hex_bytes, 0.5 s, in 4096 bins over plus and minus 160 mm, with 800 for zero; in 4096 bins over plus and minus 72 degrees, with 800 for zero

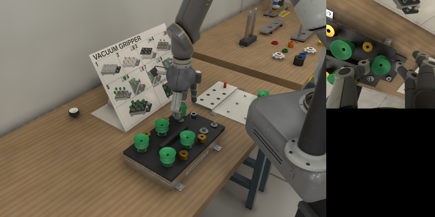R 61 611 891, 0 100 1, 30 -1 96, 35, tips 0 -30 175, 30 94 176, 0 29 178, -30 94 176. Base. Camera 1510, 0 56 83, 100 0 0

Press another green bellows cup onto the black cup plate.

7FD7FC8A2800800800DD3800800800800800800800800800800800800800800800
